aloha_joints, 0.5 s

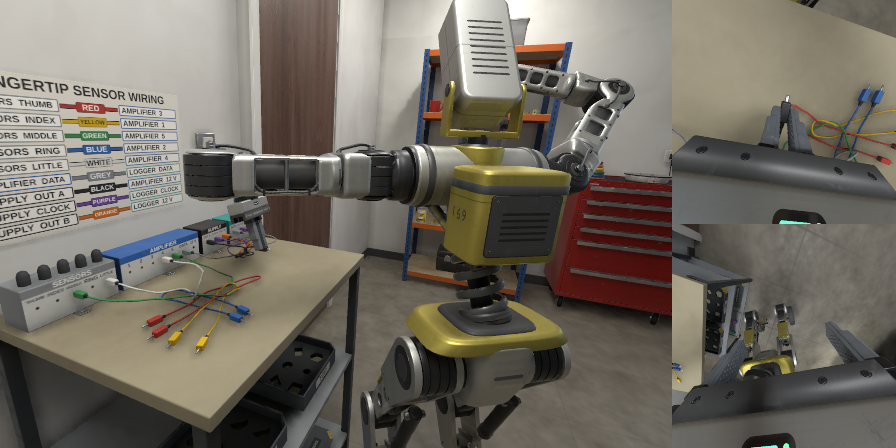R joints 151 47 -108 114 -42 101 -115, 290 -180 352, 0 0 -100, 0 -100 0, 110. L joints 85 104 -89 111 106 -94 -114, 251 445 96, -16 -26 -95, -85 52 0, 12. Torso joints 373. Base. Camera -596 425 388, 94 -20 -27, -20 -98 4
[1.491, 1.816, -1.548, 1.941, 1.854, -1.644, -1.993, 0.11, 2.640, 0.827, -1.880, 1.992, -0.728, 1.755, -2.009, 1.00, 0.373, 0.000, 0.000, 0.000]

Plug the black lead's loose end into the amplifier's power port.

[1.473, 1.869, -1.474, 1.855, 1.911, -1.519, -1.423, 0.00, 2.639, 0.828, -1.880, 1.992, -0.728, 1.755, -2.009, 1.00, 0.373, 0.000, 0.000, 0.000]
